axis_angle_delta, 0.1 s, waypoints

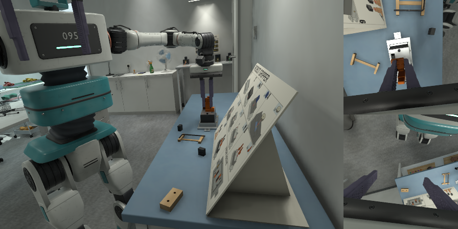R 300 -114 363, 0 0 -100, 0 100 0, 128. L 375 418 95, 0 0 -100, -91 -42 0, 19. Base. Camera 811 -336 351, -62 72 -32, 78 62 -10

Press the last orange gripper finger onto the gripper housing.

right position: 0.0 0.0 0.0
left position: 0.0 0.0 0.1; rotation: 0.53 -0.26 -0.81 0.6; gripper: 3.7
base: 0.0 0.0 0.0
